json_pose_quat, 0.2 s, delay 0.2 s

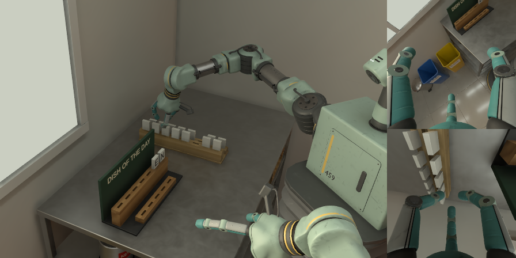R 312 -713 166, 6 -36 -93, 98 20 -2, 32, tips 0 -25 147, 21 12 147, -21 12 146. L 490 69 363, 30 -70 -64, -90 -44 5, 142, tips 0 82 147, 71 -41 147, -71 -41 147. Base. Camera 840 519 991, -40 -74 -54, -89 44 6
{"right": {"position": [0.312, -0.713, 0.166], "rotation": [0.139, 0.618, 0.763, -0.125], "gripper": 0.032, "thumb": [0.000, -0.025, 0.147], "index": [0.021, 0.012, 0.147], "middle": [-0.021, 0.012, 0.146]}, "left": {"position": [0.490, 0.069, 0.363], "rotation": [0.243, 0.774, -0.473, 0.345], "gripper": 0.142, "thumb": [0.000, 0.082, 0.147], "index": [0.071, -0.041, 0.147], "middle": [-0.071, -0.041, 0.147]}, "base": [0.000, 0.000, 0.000]}

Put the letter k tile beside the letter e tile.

{"right": {"position": [0.282, -0.785, 0.148], "rotation": [0.170, 0.475, 0.858, -0.095], "index": [0.020, 0.012, 0.147], "middle": [-0.021, 0.012, 0.147]}}
